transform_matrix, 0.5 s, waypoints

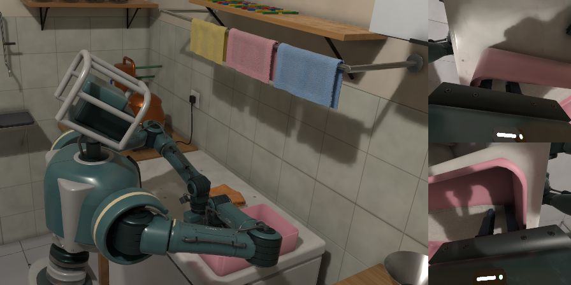R 399 -65 20, 7 11 -99, -100 -2 -8, 23. L 402 20 19, 7 -12 -99, 100 0 7, 24. Base. Camera -287 -1049 927, 51 77 -39, 85 -52 8
right matrix: 0.026 -0.997 0.073 0.399 -0.994 -0.018 0.112 -0.065 -0.110 -0.075 -0.991 0.020; gripper: 0.023
left matrix: 0.010 0.997 0.071 0.402 0.993 -0.001 -0.117 0.020 -0.117 0.072 -0.991 0.019; gripper: 0.024
base: 0.000 0.000 0.000

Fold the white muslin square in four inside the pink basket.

right matrix: 0.030 -0.993 0.114 0.406 -0.993 -0.017 0.115 -0.065 -0.112 -0.117 -0.987 0.017; gripper: 0.012
left matrix: 0.015 0.993 0.116 0.409 0.993 -0.001 -0.118 0.021 -0.117 0.117 -0.986 0.016; gripper: 0.011
